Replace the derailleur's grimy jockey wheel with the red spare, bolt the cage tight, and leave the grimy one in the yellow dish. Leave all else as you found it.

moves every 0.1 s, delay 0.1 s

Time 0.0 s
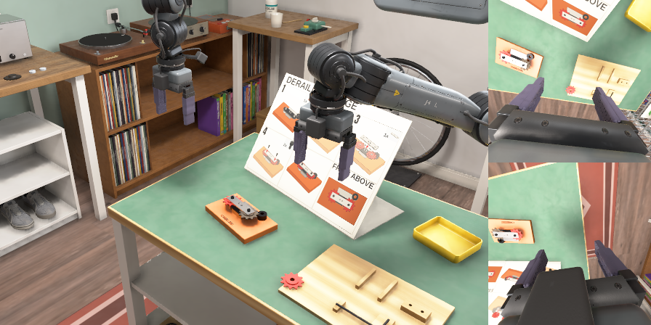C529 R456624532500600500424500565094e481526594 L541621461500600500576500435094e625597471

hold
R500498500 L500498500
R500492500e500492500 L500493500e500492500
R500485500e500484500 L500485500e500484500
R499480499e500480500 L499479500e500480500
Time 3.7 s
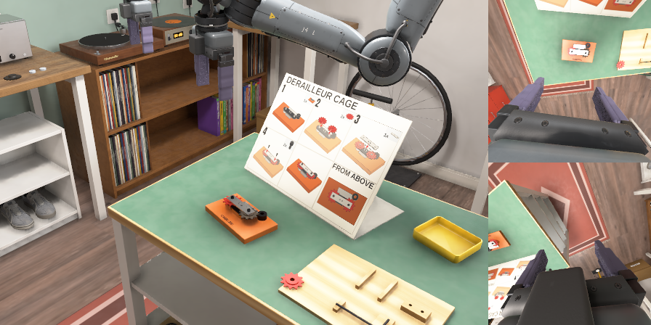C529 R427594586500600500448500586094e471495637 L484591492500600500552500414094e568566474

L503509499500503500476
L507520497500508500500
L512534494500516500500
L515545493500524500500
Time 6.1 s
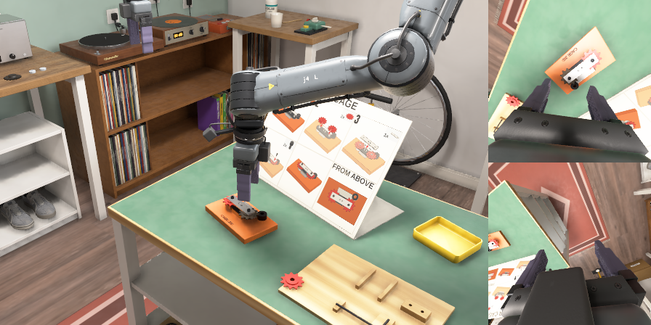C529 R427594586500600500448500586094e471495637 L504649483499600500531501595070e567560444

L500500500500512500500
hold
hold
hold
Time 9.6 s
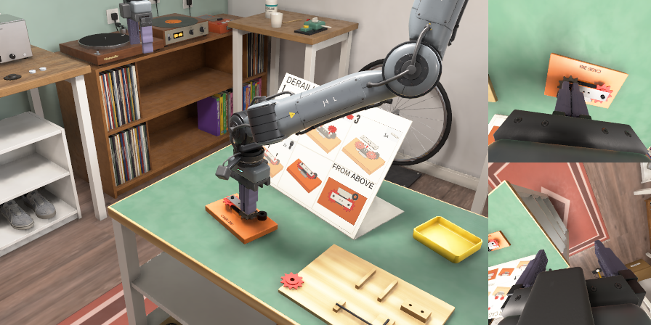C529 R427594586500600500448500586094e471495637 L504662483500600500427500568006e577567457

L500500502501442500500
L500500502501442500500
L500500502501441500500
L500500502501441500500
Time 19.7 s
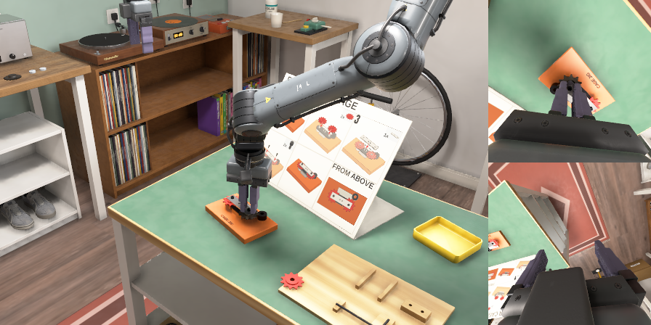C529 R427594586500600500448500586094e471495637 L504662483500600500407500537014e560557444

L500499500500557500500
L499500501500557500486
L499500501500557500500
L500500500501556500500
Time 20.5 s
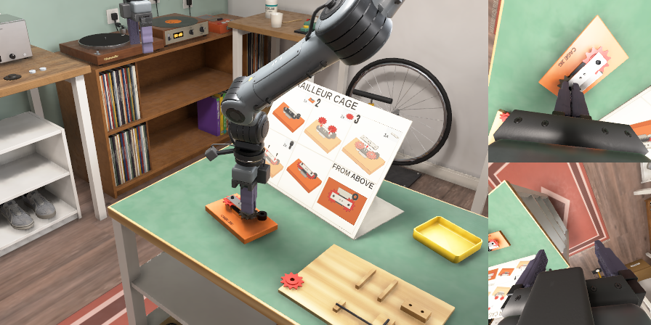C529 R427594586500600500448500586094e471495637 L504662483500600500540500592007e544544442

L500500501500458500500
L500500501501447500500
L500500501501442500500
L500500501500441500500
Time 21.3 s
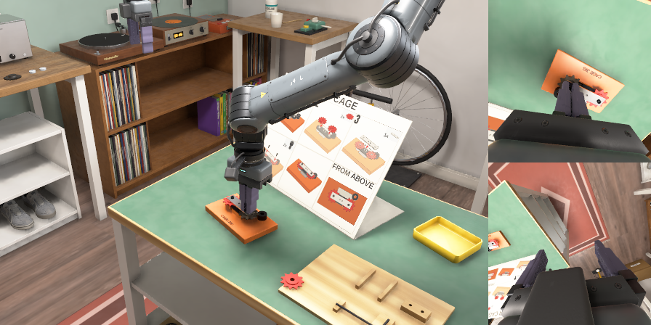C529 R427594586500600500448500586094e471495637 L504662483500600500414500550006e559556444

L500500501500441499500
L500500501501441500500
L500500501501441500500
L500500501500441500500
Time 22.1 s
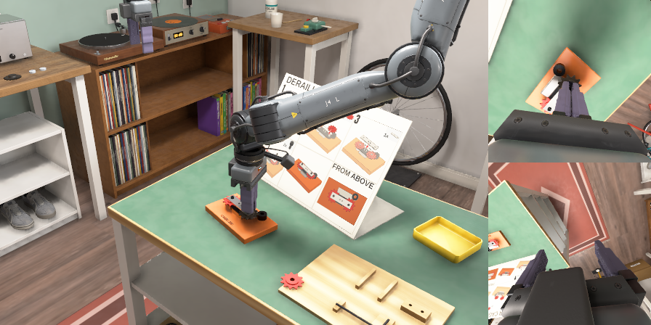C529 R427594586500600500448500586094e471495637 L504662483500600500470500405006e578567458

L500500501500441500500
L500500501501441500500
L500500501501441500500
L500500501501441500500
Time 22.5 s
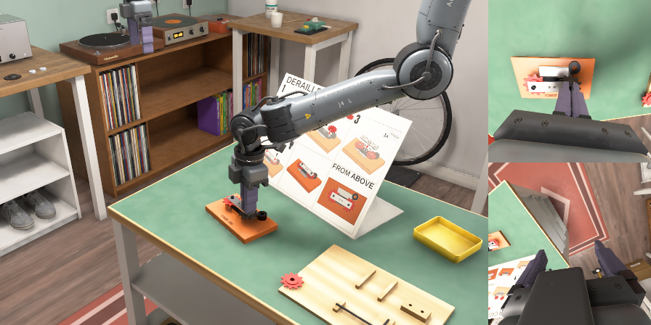C529 R427594586500600500448500586094e471495637 L504662483500600500555500417006e585570468

L500500501501441500500
L500500501501443500510
L500500501501451500508
L500500501501465500500e498499512
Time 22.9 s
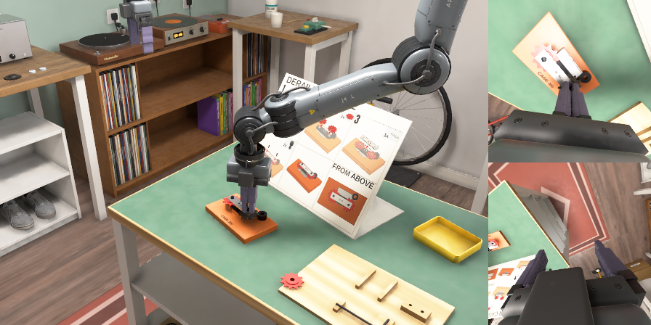C529 R427594586500600500448500586094e471495637 L504661483500600500600500499006e587571481

L500500501501494500500
L501500499500522500500
L501500499500542500500
L500500500500553500500
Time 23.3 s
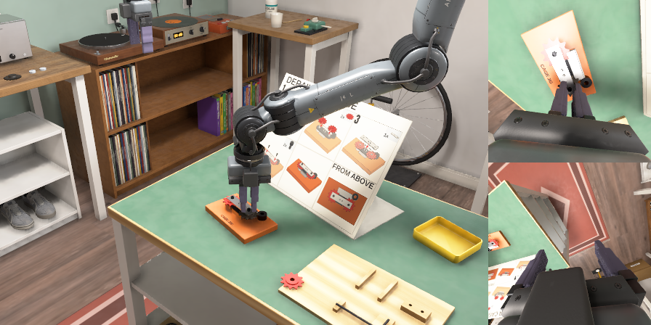C529 R427594586500600500448500586094e471495637 L504661483500600500600500502014e587571479

L500500499500557500500
L500500500501558500500
L500500500501557500500
L500500500500557500500
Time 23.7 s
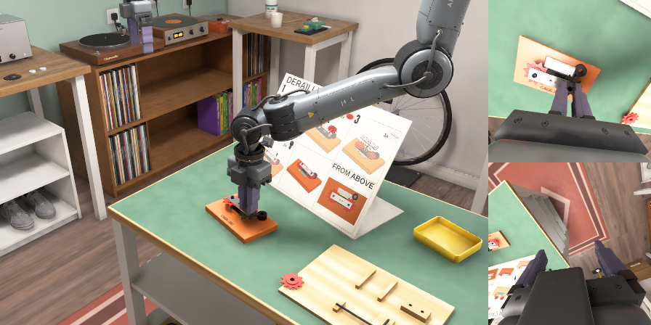C529 R427594586500600500448500586094e471495637 L504661483500600500567500426014e586570470

L500500500500557500500e483494475
L500500500500557500500
L499500499500557500500
L500500500501558499500
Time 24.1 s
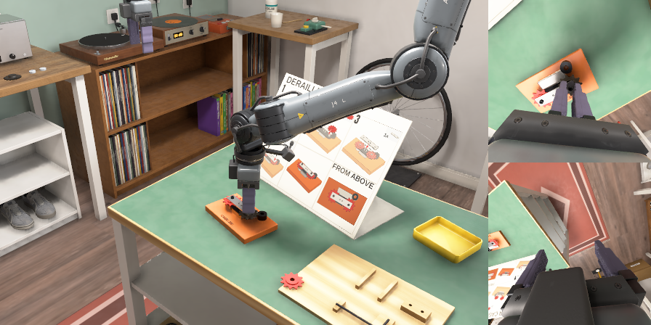C529 R427594586500600500448500586094e471495637 L504661483499600500484499401014e579568459

L500500500501557499500
L500500500500557500500
L500500500500557500500
L499499500500557500500
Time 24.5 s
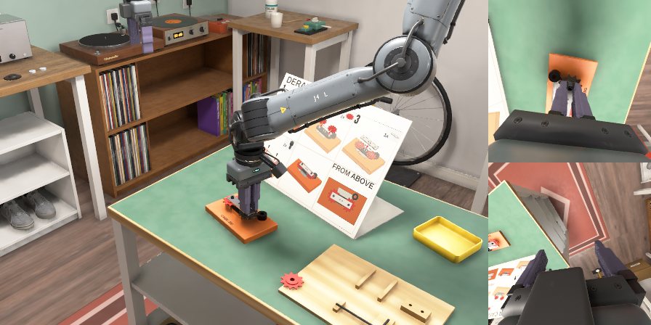C529 R427594586500600500448500586094e471495637 L504662483500600500413500451014e570563450

L499500500500557500500
L500500500500557499500
L500500500500557499500
L500499500501558500500
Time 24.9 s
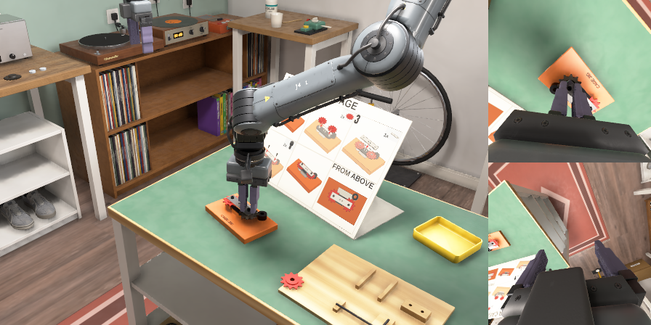C529 R427594586500600500448500586094e471495637 L504662483500600500407500537014e559556445

L500499500501558500500
L500500500500557500500
L499500501500557500500
L500500500500555500486
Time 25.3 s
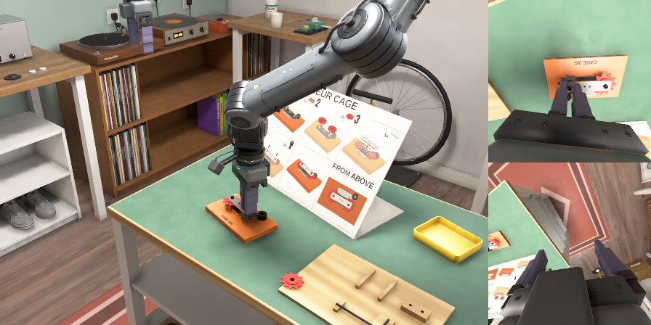C529 R427594586500600500448500586094e471495637 L504662483500600500471500596014e550549442

L500499500500547500500
L500500500501536500500
L500500500501520500500
L500500500500506500500
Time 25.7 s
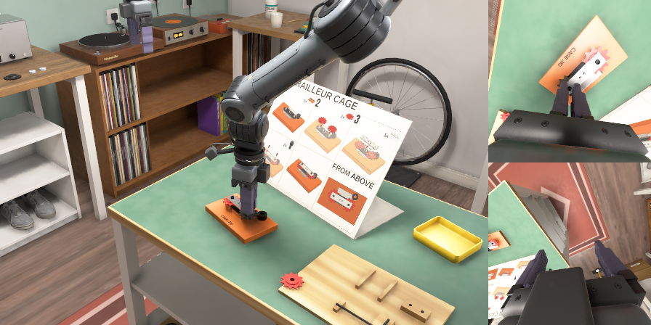C529 R427594586500600500448500586094e471495637 L504662483500600500542500591007e543543442

hold
hold
hold
hold
L500500500500485500500
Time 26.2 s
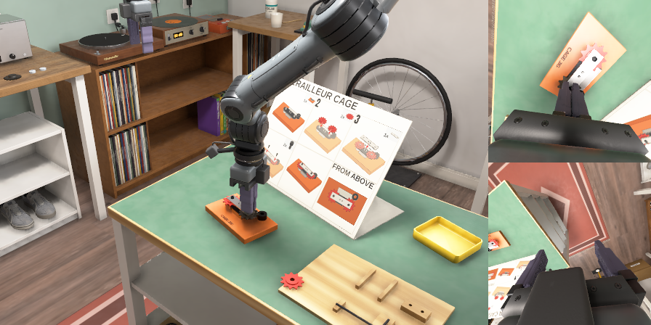C529 R427594586500600500448500586094e471495637 L504662483500600500546500589006e543543442

L500500500500469500500
L500500501500456500500
L500500501500447500500
L500500501500443500500
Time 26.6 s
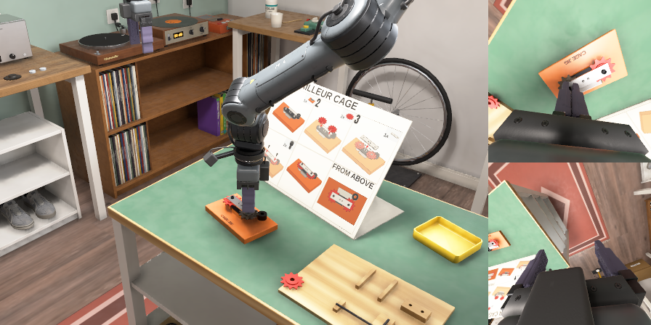C529 R427594586500600500448500586094e471495637 L504662483500600500495500600006e547546441

L500500501501442500500
L500500501501442500500
L500500501500443500500
L500500501500443500500
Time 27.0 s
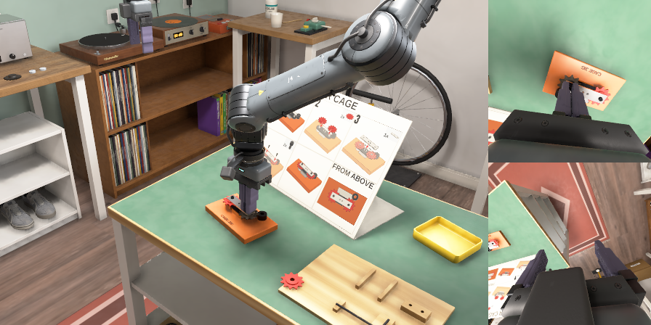C529 R427594586500600500448500586094e471495637 L504661483500600500419500559006e556554443

L500500502501442500500
L500500502501442500500
L500500502501442500500
L500500502501442500500
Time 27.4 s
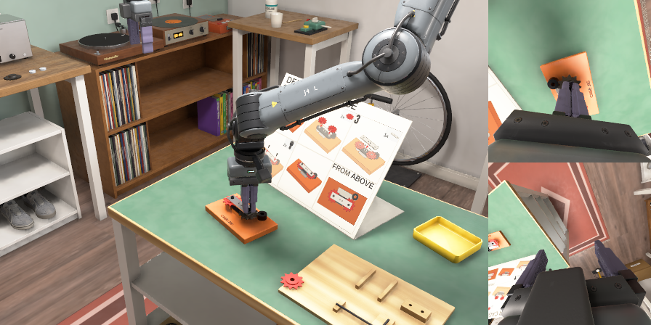C529 R427594586500600500448500586094e471495637 L504661483500600500407500463006e568562449

L499500502501442500500
L499500502500442500500
L499500502500443500500
L499500501501443500500
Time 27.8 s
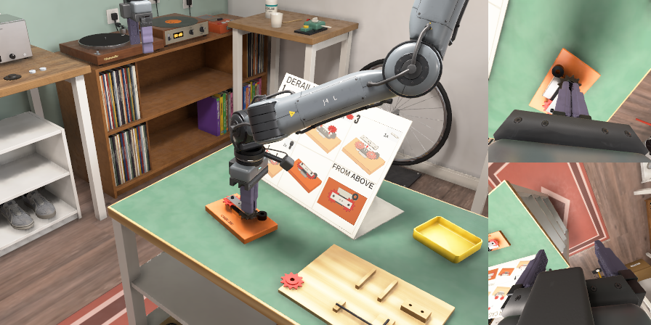C529 R427594586500600500448500586094e471495637 L504661483500600499460499408006e576566455

L499500501501442500500
L499500501500442500500
L499500501500442500500e512505521
L499500501501442500500
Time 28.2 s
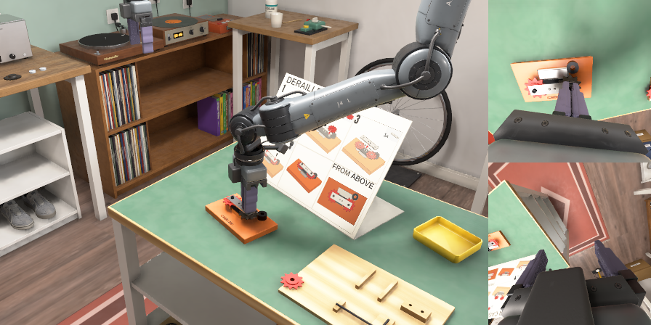C529 R427594586500600500448500586094e471495637 L504661483500600500546500411006e584570466

L499500501500442500500
L499500501500442500500
L499500500500444500510
L500500500500453500508
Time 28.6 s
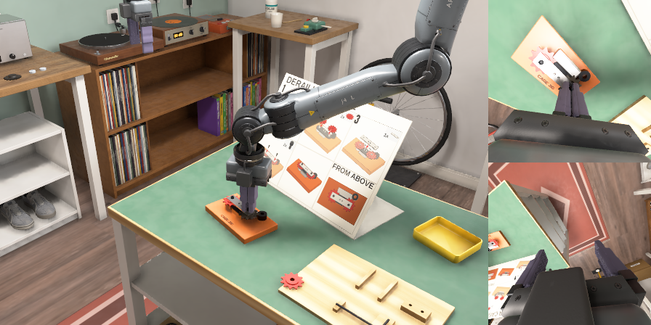C529 R427594586500600500448500586094e471495637 L504661483500600500598500480006e587571476

L500500500500466500500
L500500500500494500500
L500500501500523501500
L499500500500543501500e501501480
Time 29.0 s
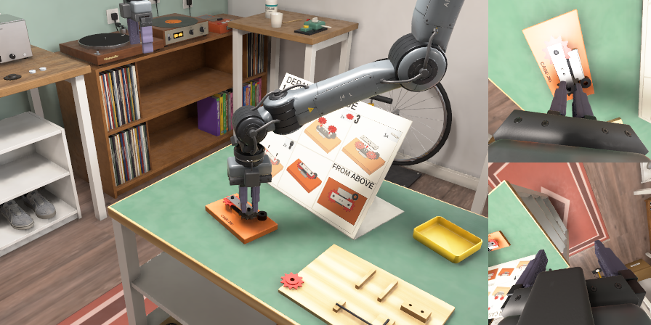C529 R427594586500600500448500586094e471495637 L504661483500600500600500510015e587571481

L499500500501554500500
L499499499501557500500
L500499500500558500500
L500500500500558500500
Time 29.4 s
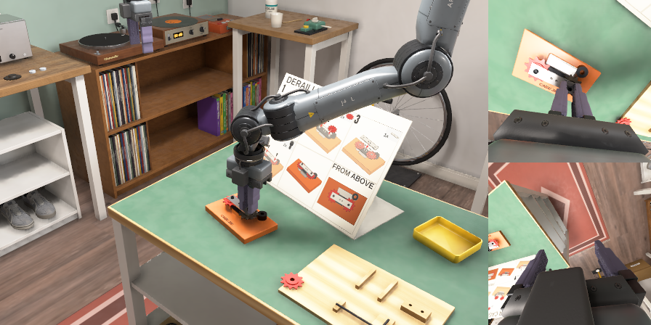C529 R427594586500600500448500586094e471495637 L504661483500600500567500426014e586571470

L499500500501557500500
L499500500501557500500e484494475
L500500500500557500500
L500500499500557500500
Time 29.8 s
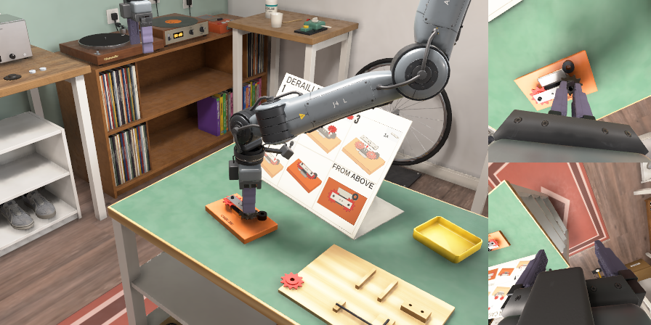C529 R427594586500600500448500586094e471495637 L504661483500600500495500400014e581569462

L500500501501557500500
L500500500500558499500
L500500499500557499500
L499499500501557500500
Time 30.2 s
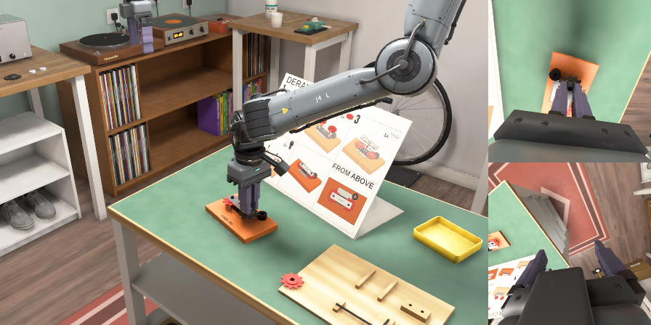C529 R427594586500600500448500586094e471495637 L504661483500600500419500442014e572564452

L500499500501557500500
L500500500500557500500
L500500500500557500500
L500500500500557500500
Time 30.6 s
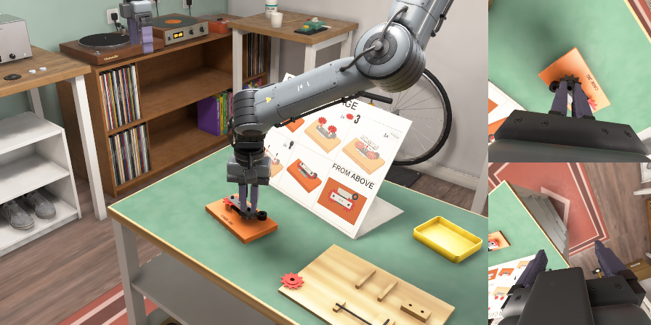C529 R427594586500600500448500586094e471495637 L504661483500600500407500537014e560556444

L500500500500557500500
L500500500500558500500
L499499501500558500486
L499499501500557500500
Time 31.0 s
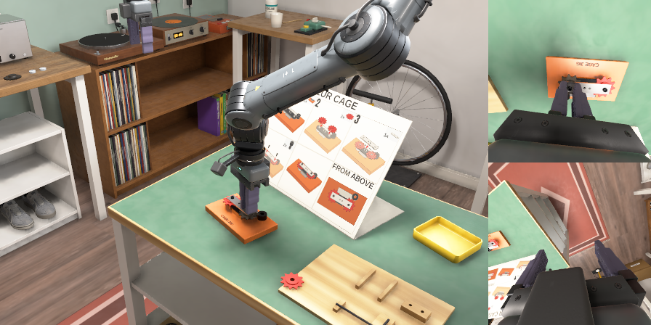C529 R427594586500600500448500586094e471495637 L504661483500600500461500592014e553551442

L500500500501555500500
L500500500501547500500
L500500501500534500500
L500500501500505500500
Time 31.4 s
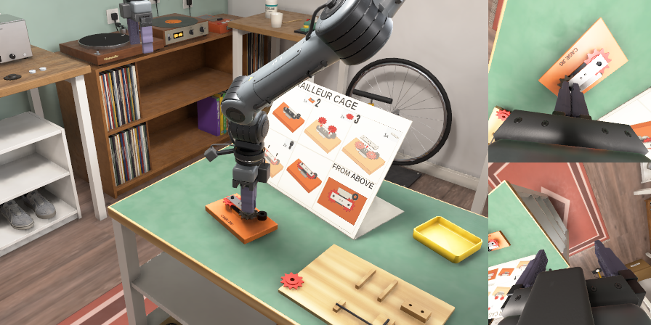C529 R427594586500600500448500586094e471495637 L504661483500600500536500593006e544544441

L500500501500477500500
L500500501500457500500
L500500501500446500500
L500500501500442500500
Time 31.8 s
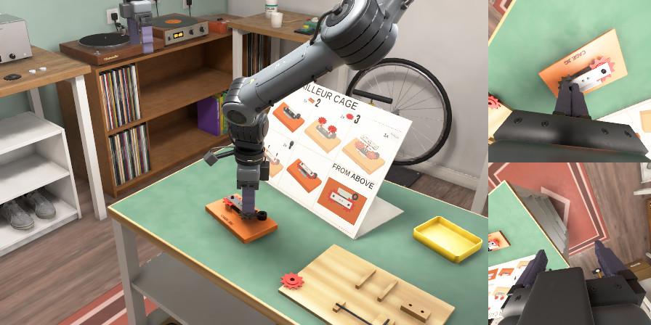C529 R427594586500600500448500586094e471495637 L504661483500600500496500600006e547546441

L500500501501442500500
L500500501501442500500
L500500501500441500500
L500500501501441500500
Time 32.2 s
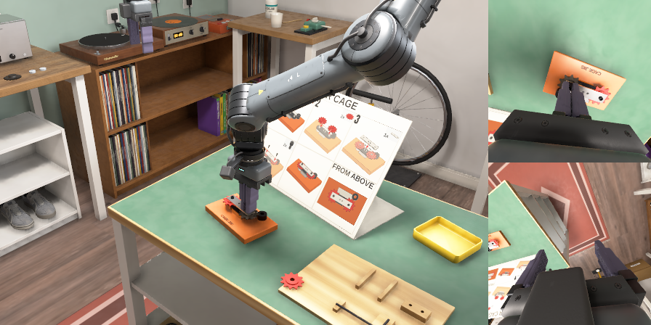C529 R427594586500600500448500586094e471495637 L504661483500600500420500560006e556553442

L500500501501442500500
L500500501501442499500
L500500501500442499500
L500500502500441500500
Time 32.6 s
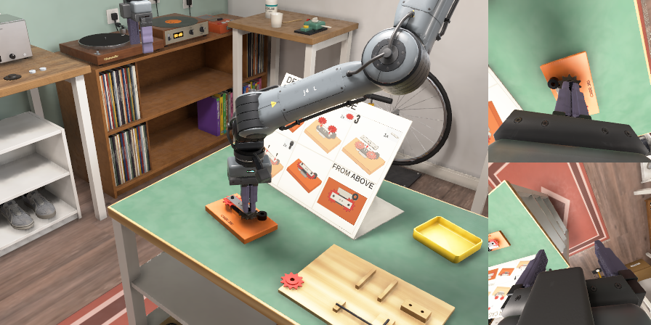C529 R427594586500600500448500586094e471495637 L504661483500600500403500475006e565560447

L500500502500441500500
L499500501501442500500
L499500501501442500500
L499500501500441500500
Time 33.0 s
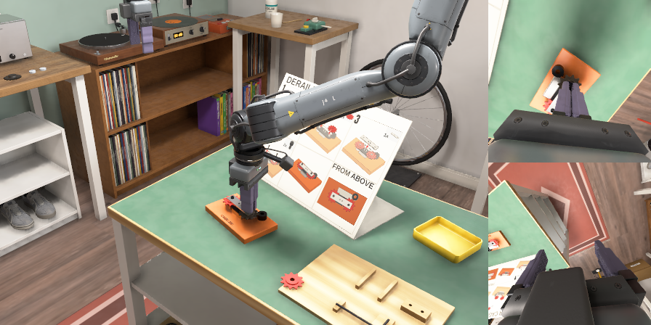C529 R427594586500600500448500586094e471495637 L504661483500600500459500409006e575566455

L499500501500441500500
L499500501501441500500
L499500501501441500500e513504521
L499500501500442500500
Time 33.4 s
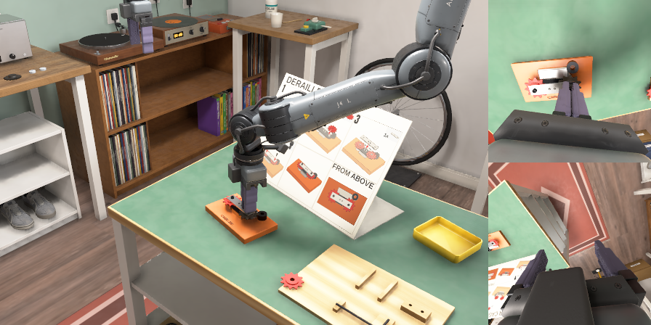C529 R427594586500600500448500586094e471495637 L504661483500600500546500411006e583570466

L499500501500442500500
L500500501500441500500
L500500500499442500500
L500499500499442500500
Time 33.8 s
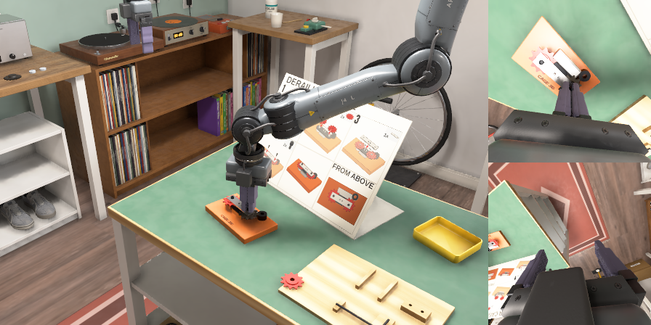C529 R427594586500600500448500586094e471495637 L504661483501600501598500480006e587571475

L500499500500443500500
L500499501499452500500
L500499501499463500500e497498512
L500499500500479500500
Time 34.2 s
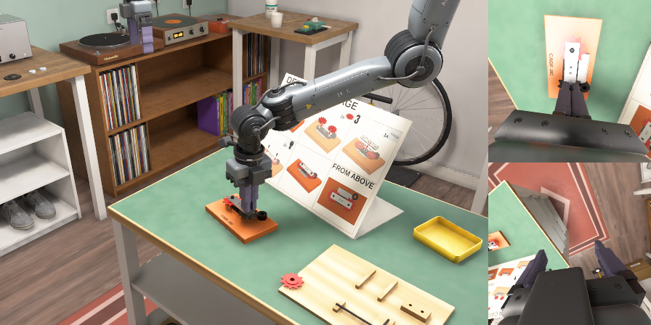C529 R427594586500600500448500586094e471495637 L504661483500600500584500555006e586570486

hold
hold
L500498500
L500496500
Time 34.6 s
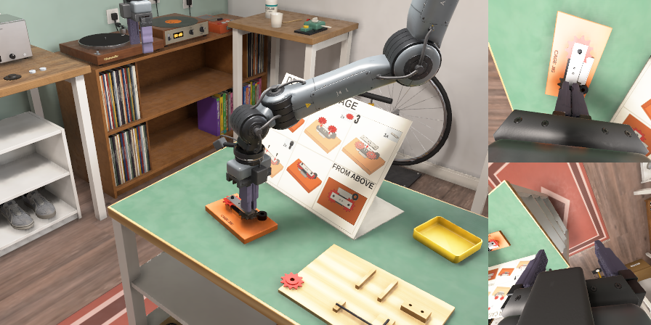C529 R427594586500600500448500586094e471495637 L504660483500600501577500564006e586570487

L502492499500502500500
L505488496500505500500
L514487488500514500500
L524488479500525500500
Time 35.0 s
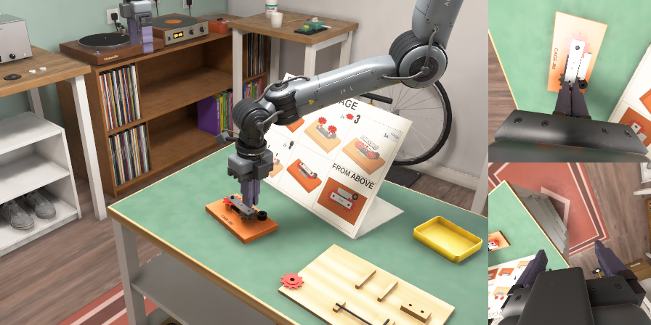C529 R427594586500600500448500586094e471495637 L507655481500600501583500555006e591571484

L534492470500536500500
L540495464500544500500
L543497462500546500500
L543498462500546500500
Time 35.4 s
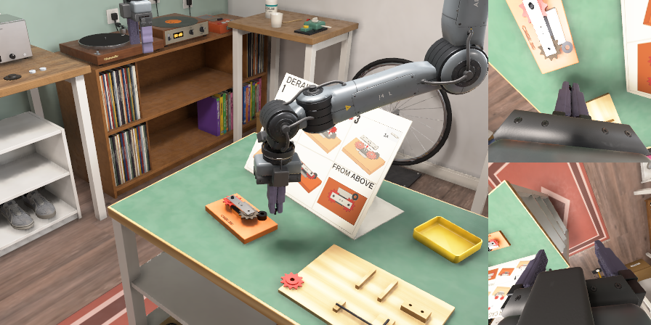C529 R427594586500600500448500586094e471495637 L521653468500600500600500504006e605571478

L543500462500547500500
L543501462500546500500e528493491
L543502463500546499500
L542503462500547499500
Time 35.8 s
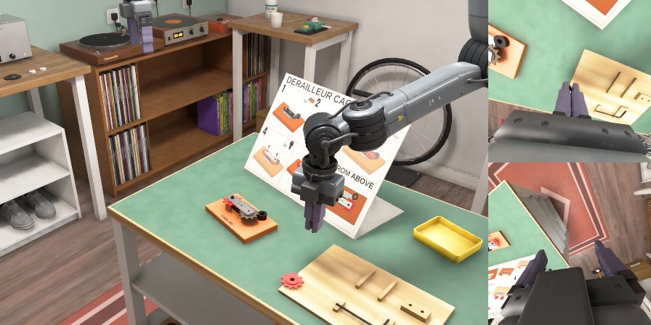C529 R427594586500600500448500586094e471495637 L540652451500600500578500437006e620568475

L542505463501546500500
L543506463501546500500
L541507465500544500500e524481452
L538507466500542500500e523477449
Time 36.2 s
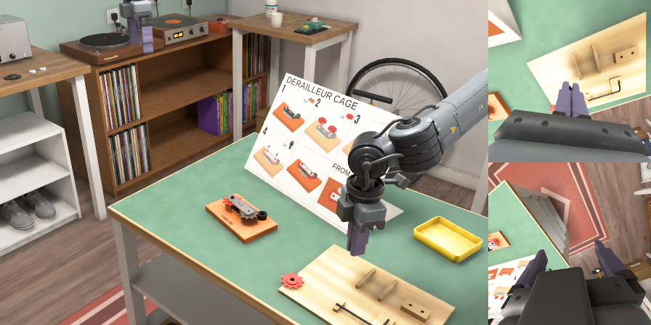C529 R427594586500600500448500586094e471495637 L559655435500600500517500402006e631564463

L536507468501539500500
L534508471501536500500
L532508472500534500500
L529507474500532500500
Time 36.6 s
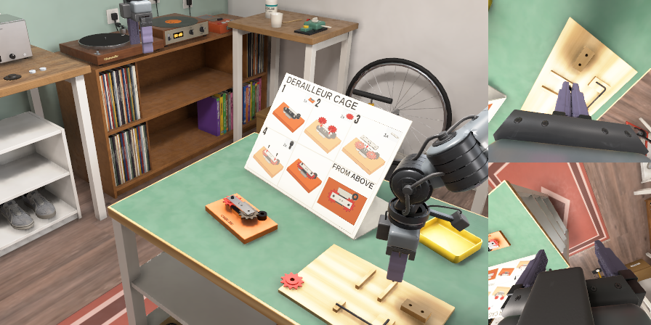C529 R427594586500600500448500586094e471495637 L575658421500600501459501409006e639553443

L522506481500524500500
L514504488500515500500
L507502495500507500500
hold
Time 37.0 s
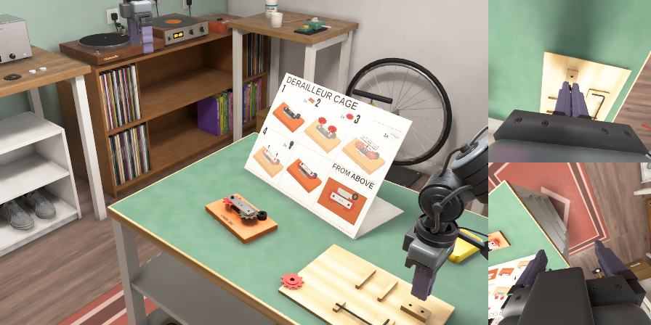C529 R427594586500600500448500586094e471495637 L584660413500600501432501427006e642546433

hold
hold
hold
L501505499500496500500
L502510497500492500500
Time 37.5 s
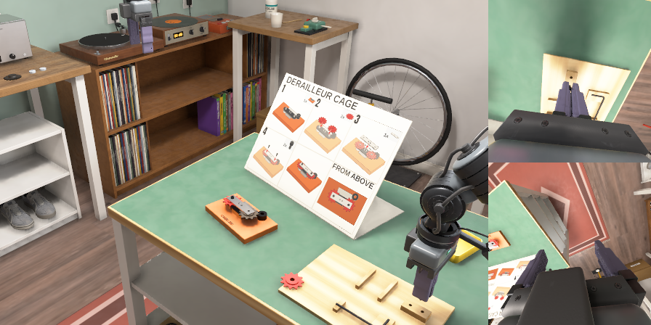C529 R427594586500600500448500586094e471495637 L584661413500600500433501426006e642545433

L503511496500490501500
L503510496499491500500
L503508498499496500500
L500505500500502500500
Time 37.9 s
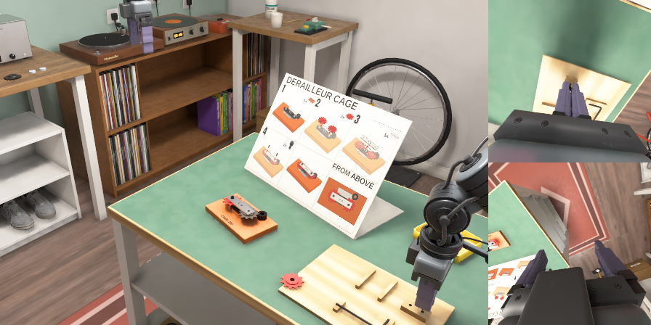C529 R427594586500600500448500586094e471495637 L585666412500600500443500418006e641548435

L500503500500509500500
L500503500500513500500
L500502501500509500500
hold
